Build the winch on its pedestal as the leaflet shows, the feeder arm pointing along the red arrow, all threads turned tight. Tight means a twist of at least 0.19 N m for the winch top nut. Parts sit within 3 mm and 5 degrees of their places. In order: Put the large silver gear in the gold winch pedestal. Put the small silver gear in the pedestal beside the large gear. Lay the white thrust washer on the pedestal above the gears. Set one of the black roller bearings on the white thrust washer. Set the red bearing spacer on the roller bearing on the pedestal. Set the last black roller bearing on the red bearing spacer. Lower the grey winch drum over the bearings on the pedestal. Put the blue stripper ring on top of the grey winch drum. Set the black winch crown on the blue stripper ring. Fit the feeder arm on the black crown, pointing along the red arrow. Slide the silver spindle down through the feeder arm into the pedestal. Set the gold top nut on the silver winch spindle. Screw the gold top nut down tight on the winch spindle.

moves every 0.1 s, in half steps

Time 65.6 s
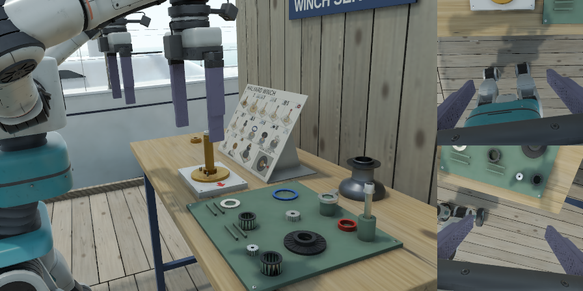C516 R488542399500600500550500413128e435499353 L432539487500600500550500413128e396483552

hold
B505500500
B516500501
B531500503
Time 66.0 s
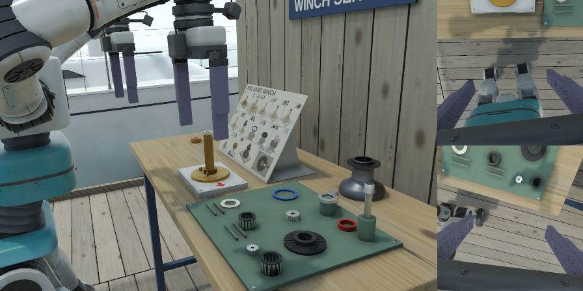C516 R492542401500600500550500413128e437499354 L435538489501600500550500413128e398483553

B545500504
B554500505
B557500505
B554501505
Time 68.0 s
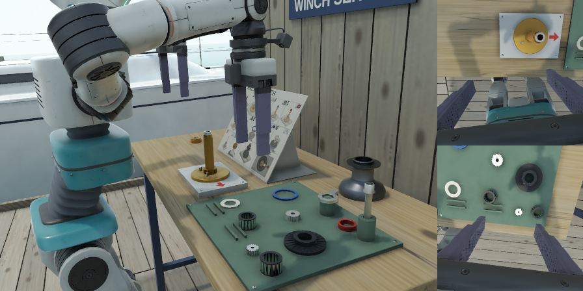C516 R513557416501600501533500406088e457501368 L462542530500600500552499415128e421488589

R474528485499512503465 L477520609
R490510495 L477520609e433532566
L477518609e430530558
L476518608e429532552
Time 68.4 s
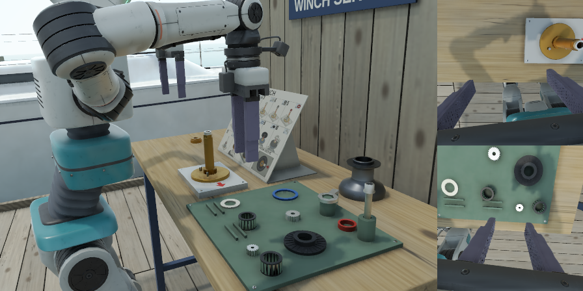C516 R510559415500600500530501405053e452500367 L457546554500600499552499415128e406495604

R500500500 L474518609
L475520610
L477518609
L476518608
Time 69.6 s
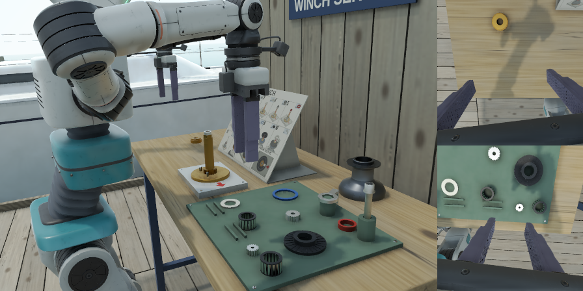C516 R510559415500600500530500405053e453500367 L442558621500600499552499415128e371515618

L495504527
hold
hold
hold
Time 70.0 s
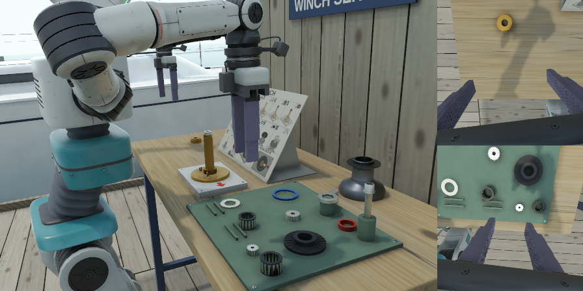C516 R510559415500600500530500405053e453500367 L441559623500600500552500415128e370515618

hold
hold
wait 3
Re509528492
Re520552487
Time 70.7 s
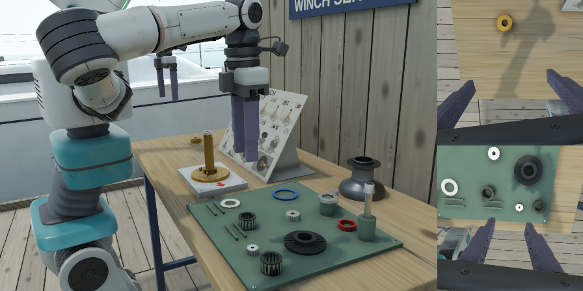C516 R510559415500600500530500405053e453503367 L441559623500600500552500415128e370515618

Re524554489
Re522548493
Re521544496 L500500500
Re523542499
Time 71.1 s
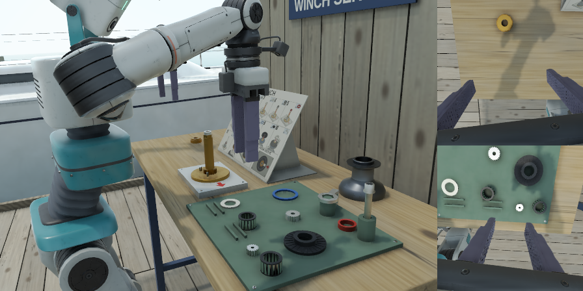C516 R510559415500600501530501405053e458513365 L441559623500600500552500415128e370515618

Re518538498
Re517534501
Re515528502
Re517526504
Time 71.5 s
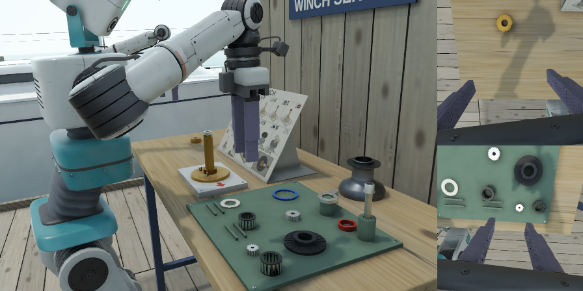C516 R510559415500600500530500405053e462521365 L441559623500600500552500415128e370515618

hold
hold
hold
R511516510501500497500
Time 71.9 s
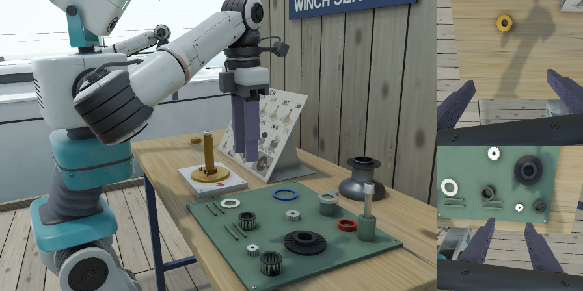C516 R511559415500600500530500405053e463523365 L441559623500600500552500415128e370515618

R524536523500502493500
R538556538501504490500
R549570547504506488500
R554578551505508485500
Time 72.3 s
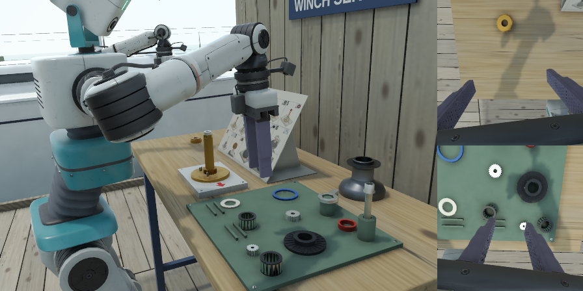C516 R520573423507600501527499404053e466523367 L442559623500600500552500415128e370515618

R555580553505508485500
R556580555505508485500
R556580555504508483500
R555578553504506483500
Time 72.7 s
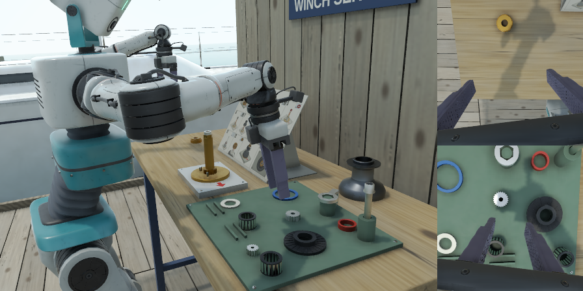C516 R531590435518598503521499402053e475525371 L442559623500600500552500415128e370515618

R552574548505506485500
R541558538504506488500
R529540527
R516518514502502496500
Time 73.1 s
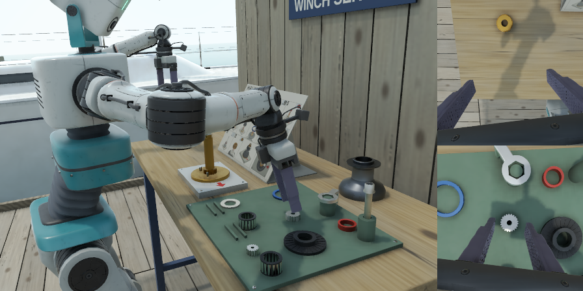C516 R539601443524597504518500402053e483530376 L442559623500600500552500415128e370515618

R505506504
R500500500
hold
R500502500
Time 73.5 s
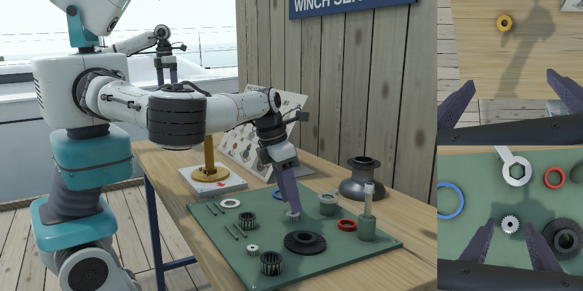C516 R539602443525597505518500402053e483530376 L441559623500600500552500415128e370515618

R499518498
R499534498
R499536498
R500526500
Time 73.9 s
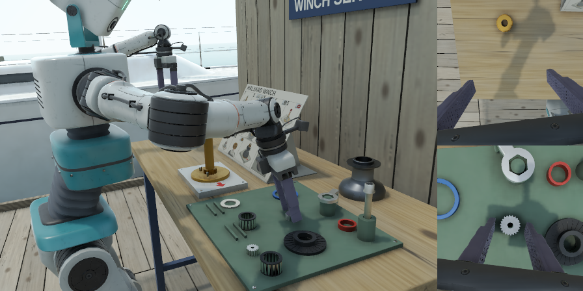C516 R539608442525597505518500402053e483531376 L442559623500600500552500415128e370515618

R500512500
hold
hold
R500500500500500500471
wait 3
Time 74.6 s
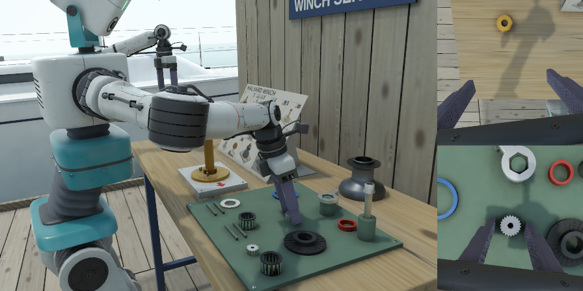C516 R539609442525597505518500402043e483531376 L441559623500600500552500415128e370515618

hold
hold
hold
hold
R489484505500504500500
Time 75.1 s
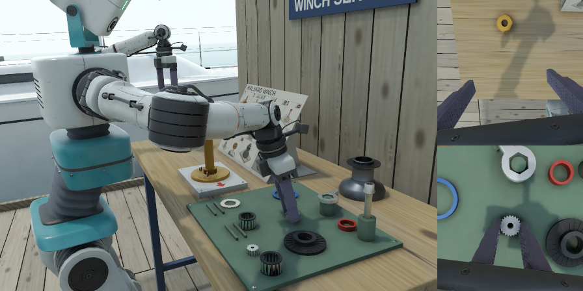C516 R539609443525597504517500402032e483531376 L442559623500600500552500415128e370515618

R474466514500508500500
R448460533500516500500
R425464550501522502500
R413468557499526503500e536508527
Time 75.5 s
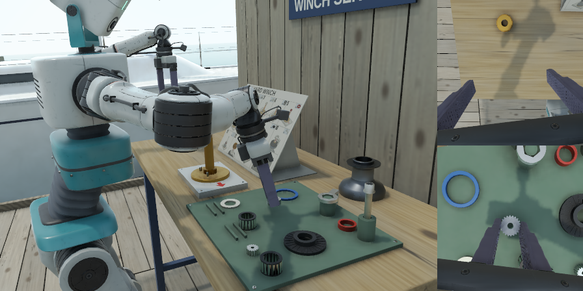C516 R526601451525597501504500400032e485531378 L441559623500600500552500415128e370515618

R411472561499526503500
R410476564499526503500
R409480565499526503500
R411480568501526502500
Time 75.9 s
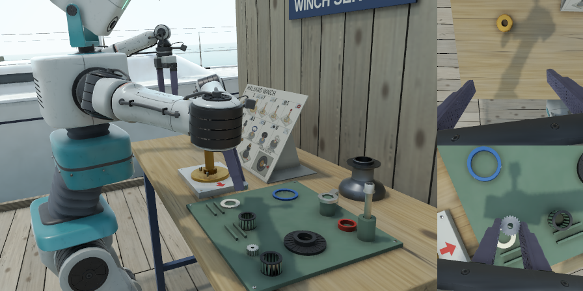C516 R507595465524597496484500401032e497535390 L442559623500600500552500415128e370515618

R412482570501526502500e569518620
R414484573501528502500e566494634
R418484576500528500500e556464649
R419486577500526500500e541448651
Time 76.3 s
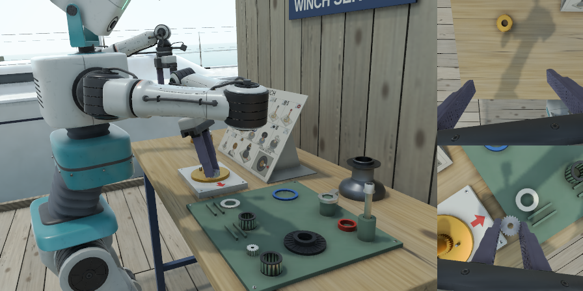C516 R488592481524597491465500406032e511534419 L442559623500600500552500415128e370515618

R422488582500526500500e520438655 Le500500500
R428490588501528502500e500428649
R436494593500526500500e483424638
R453498601502518499500e469440624
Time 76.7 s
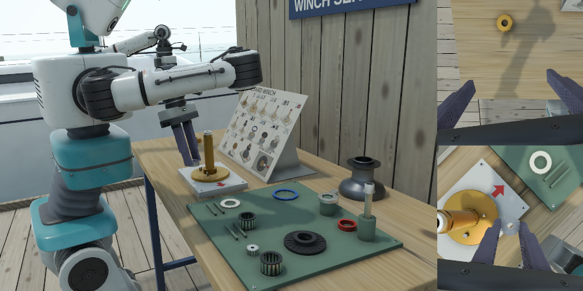C516 R474590500523596485448499415032e512519453 L442559623500600500552500415128e370515618

R473502607503508501500e469474597
R503508598e477500564
R525512581
R531510556503500501500
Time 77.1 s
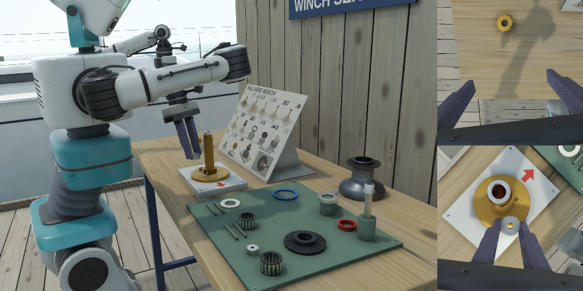C516 R475592519522596485446499416032e506517469 L442559623500600500552500415128e370515618

R525508532
R514504515
hold
hold
hold
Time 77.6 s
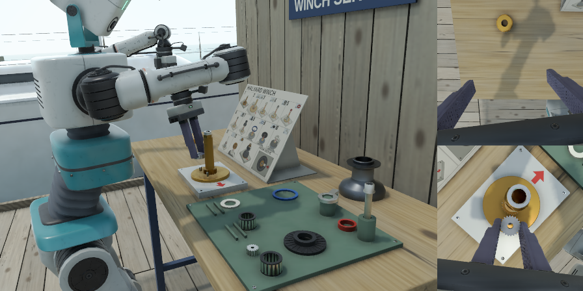C516 R478593522522597486446500416032e506518470 L442559623500600500552500415128e370515618

R502518499
R503534498
R502534499
R500526500
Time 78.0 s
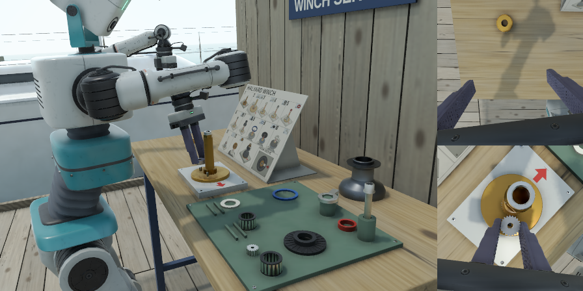C516 R478598521522597486446500416032e507521470 L442559623500600500552500415128e370515618

R500522500
R500522500
R500520500
R500518500
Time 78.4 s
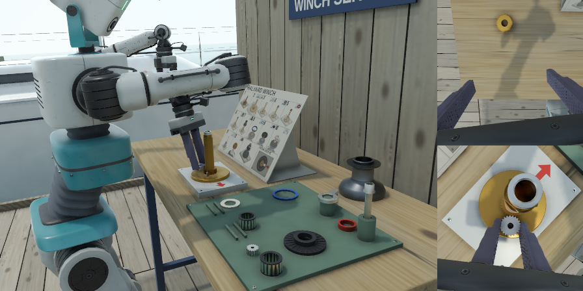C516 R478603521522597486446500416032e507523471 L442559623500600500552500415128e370515618

R500512500
hold
hold
R500502500500500500511
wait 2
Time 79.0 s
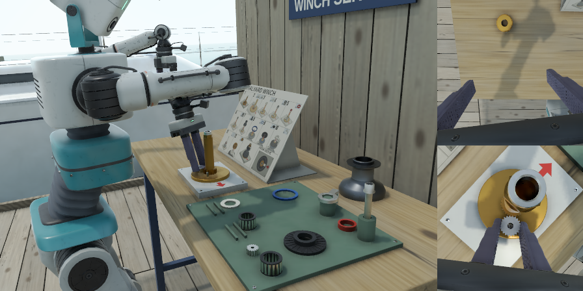C516 R478604521522597486446500416032e506524471 L441559623500600500552500415128e370515618

hold
hold
hold
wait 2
R500486500
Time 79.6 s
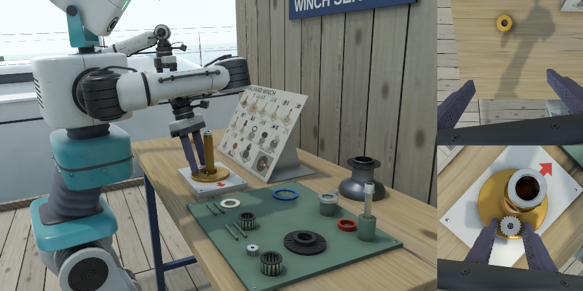C516 R478604521522597486446500416043e506524471 L441559623500600500552500415128e370515618

R500470500
R500450500
R500430500
R500412500
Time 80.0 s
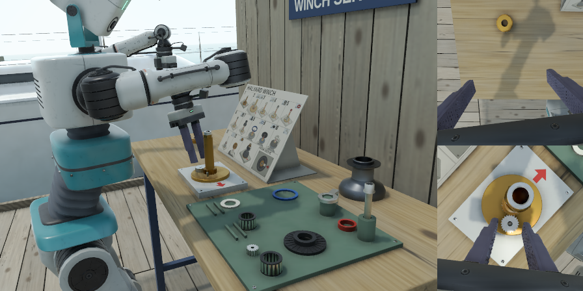C516 R478594521522597486446500416043e506518470 L442559623500600500552500415128e370515618

R500398500e491430489
R500394500e486416485
R502398499e481414481
R514414491500496500500e485428472
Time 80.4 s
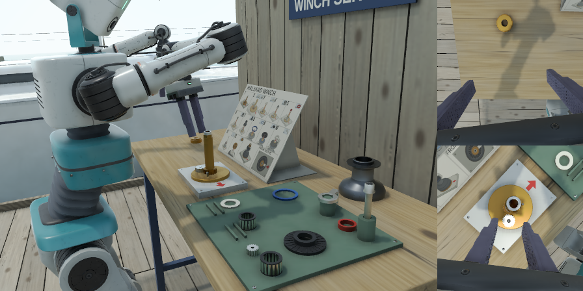C516 R478571521522597486446500416043e504502467 L441558623500600500552500415128e370515618

R525432480501490502500e497454457
R538452452499486503500e509466428
R547468425498482501500e514472402
R547484409500480500500e518492387
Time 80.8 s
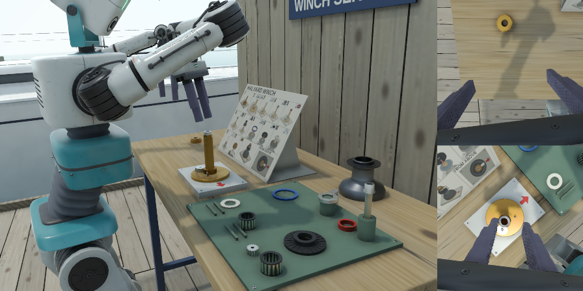C516 R486560511522597489455500411043e504493452 L442559623500600500552500415128e370515618

R542496402501480502500e517514381
R540506402499480503500
R539514400498480501500
R536518399497480499500
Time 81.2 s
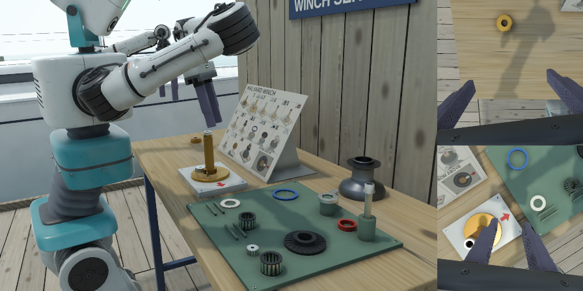C516 R494561490522597494470501405043e507499424 L442559623500600500552500415128e370515618

R533520399498480501500
R531524400498480501500
R532526401499480498500e452552379
R530528401499480498500
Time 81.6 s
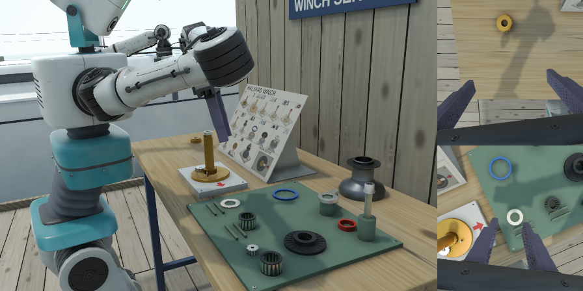C516 R502566468523597497485501401043e500511397 L442558623500600500552500415128e370515618

R528530402498480501500
R528534402498480501500
R528536402499480498500
R525538401499480498500
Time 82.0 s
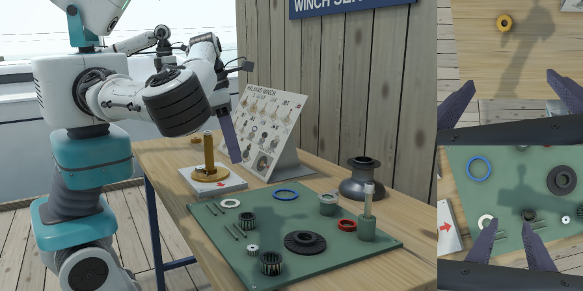C516 R507573447523597501501501400043e480526374 L442559623500600500552500415128e370515618

R523542402499480498500
R520546405499480498500
R517550407498478497500
R516554409498478497500e396538481
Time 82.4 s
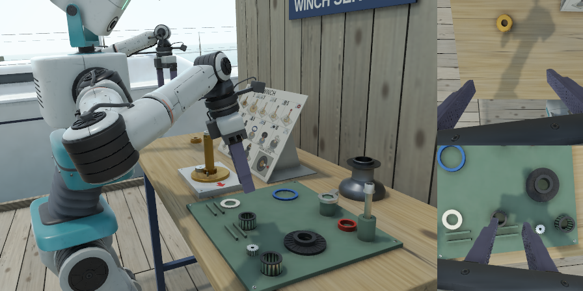C516 R512583426524597505516501401043e454537363 L442559623500600500552500415128e370515618

R511558413498480497500e405536492
R504564424499480498500
R498566437499482498500
R494554461498488497500
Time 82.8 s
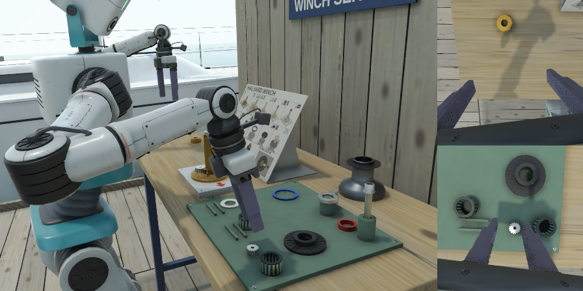C516 R513597409524597509530501405043e435542362 L441558623500600500552500415128e370515618

R491536482499492498500
R494518494e487506501
Re496506500
hold
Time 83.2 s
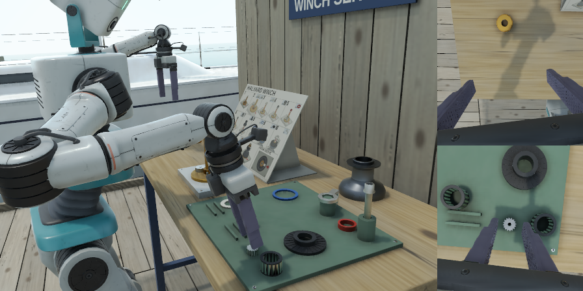C516 R512602407524597509534500406043e431543362 L441559623500600500552500415128e370515618

hold
R498518501
R498536501
R497536499e494506502
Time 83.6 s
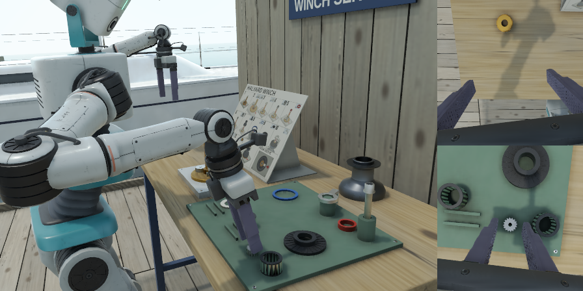C516 R511606407524597509534500406043e431543362 L442559623500600500552500415128e370515618

R499524498
R500512500
hold
hold
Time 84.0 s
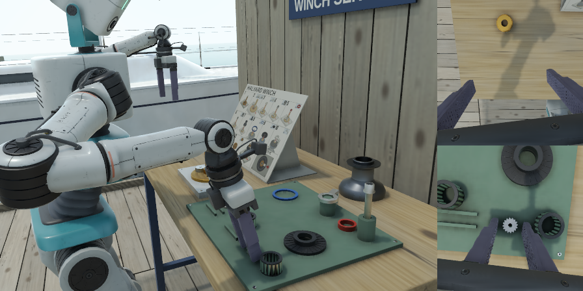C516 R511609407524597509534500406043e430544362 L442559623500600500552500415128e370515618

hold
R500500500499500498470
hold
R500500500500500500500
hold
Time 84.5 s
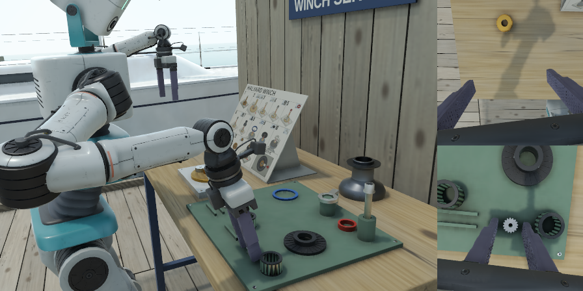C516 R511609407525597509534500406036e430544362 L441559623500600500552500415128e370515618

hold
R500500500
hold
hold
R506474510500494500500
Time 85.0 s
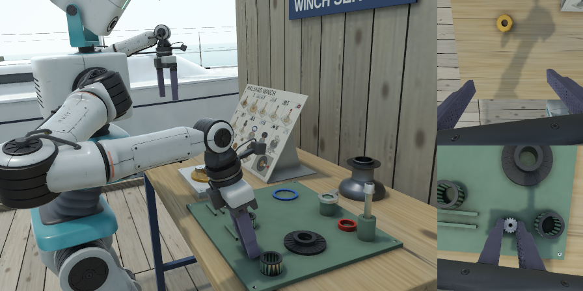C516 R511608407524597509534500406022e430544362 L441559623500600500552500415128e370515618

R511448524498488501500e534494498
R507440552498480504500e557492497
R503444583499474503500e575488500
R495456600499470503500e588478504
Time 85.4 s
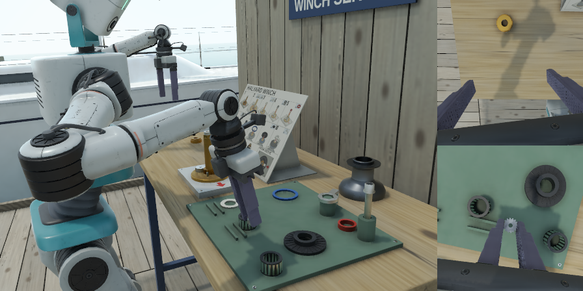C516 R513596421521597511549499413022e442542362 L442559623500600500552500415128e370515618

R487468607498470501500e595474511
R481478612499470503500e598470516
R476486612501470502500e601464529
R474492613501470502500e603460536
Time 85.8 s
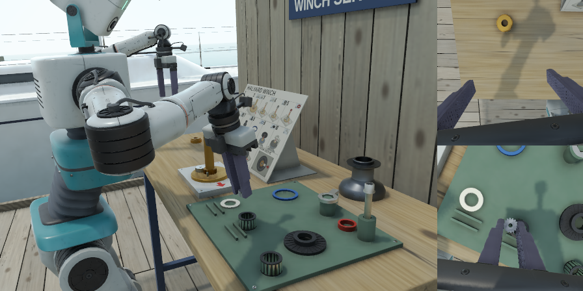C516 R508592445517597514567499426022e464535366 L442558623500600500552500415128e370515618

R473494611503470501500
R472496612503470501500
R469498612503470501500
R466498611503470501500e594456585
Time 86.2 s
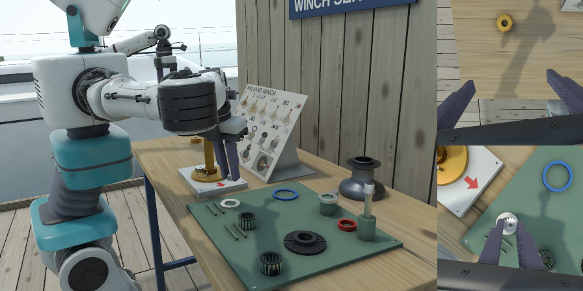C516 R502591469513597518582500443022e487525379 L442559623500600500552500415128e370515618

R466500611503470501500e587458596
R465502610504470500500e574462607
R462506609504470500500
R459506607504470500500
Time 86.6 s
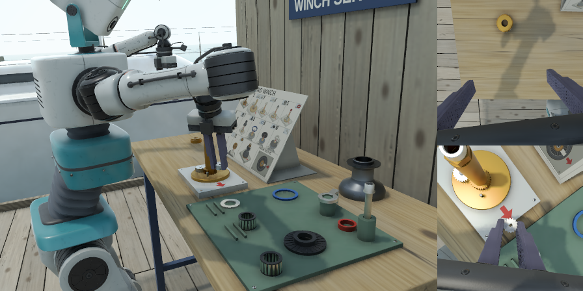C516 R494592493508597522593500463022e504517403 L442559623500600500552500415128e370515618

R454506600504470500500
R455504575505476497500
R462502548505484497500e514492555
R478502521503492501500e504494526
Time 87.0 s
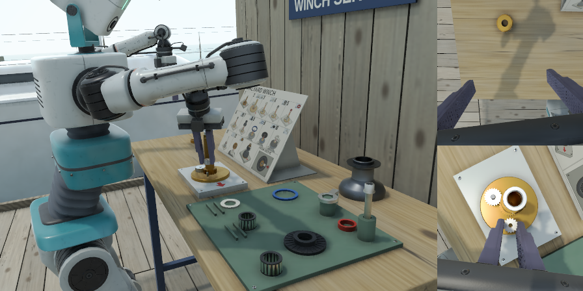C516 R485593507506597525598499478022e511515422 L441559623500600500552500415128e370515618

R493500504
hold
hold
R501516502
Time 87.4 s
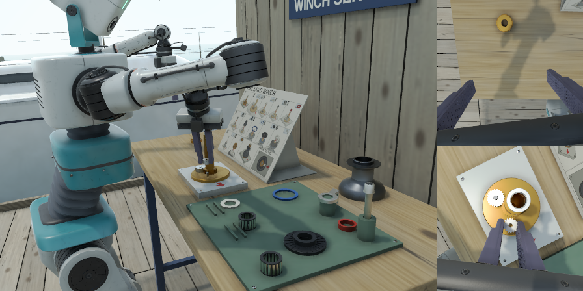C516 R484593507506597525598500479022e511515423 L441558623500600500552500415128e370515618

R499532503
R498532501
R500524500
R500522500
